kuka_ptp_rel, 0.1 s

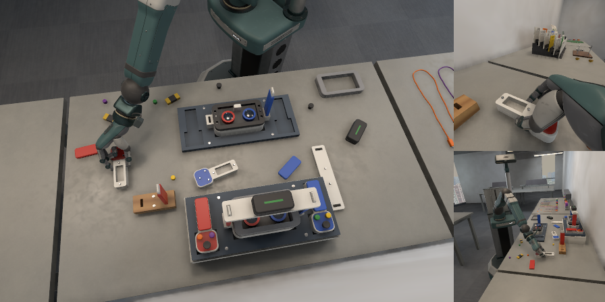R joints -17 48 90 -11 52, 739 239 23, 25 57 -78, 92 -38 2, 20, tips 17 21 124, 15 67 125, 6 44 66. Torso joints 487. Base. Camera 684 658 826, -27 -28 -92, -77 64 3

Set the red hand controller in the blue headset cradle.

PTP_REL {A1 -0.08, A2 0.12, A3 -1.62, A4 3.12, A5 -3.65}
GRIP(5.2)
